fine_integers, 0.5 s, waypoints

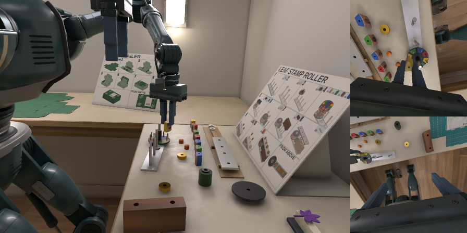R 317 -153 305, 0 0 -100, 0 -100 0, 110. L 426 100 86, 1 0 -100, -86 50 -1, 17. Base. Camera 410 -676 328, 5 96 -28, 100 -4 3
31738,-15322,30479,31413,-7,-7,11000,42565,10041,8594,-15638,27179,-73,1722,0,0,0

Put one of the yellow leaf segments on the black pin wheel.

31735,-15322,30484,31413,-8,-4,11000,42513,10029,7399,-15638,27176,-86,1461,-19,-11,1
